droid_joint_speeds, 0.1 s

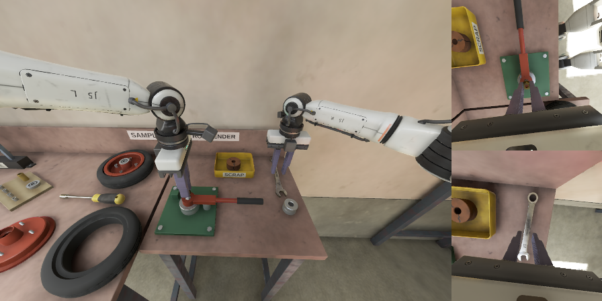R joints 91 43 -91 78 -89 90 -131, 547 -279 39, 0 0 -100, -23 -97 0, 29. L joints 122 16 -119 94 -59 72 147, 453 60 100, 0 0 -100, -99 14 0, 16. Torso joints 290. Base. Camera 156 -13 453, 79 -12 -60, -15 -99 0

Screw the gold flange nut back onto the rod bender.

[0.00, 0.00, 0.00, 0.00, 0.00, 0.00, 0.00, 0.78, -0.03, -0.02, -0.01, -0.04, 0.00, 0.00, 0.01, 1.00, 0.000, 0.000, 0.000, 0.00]
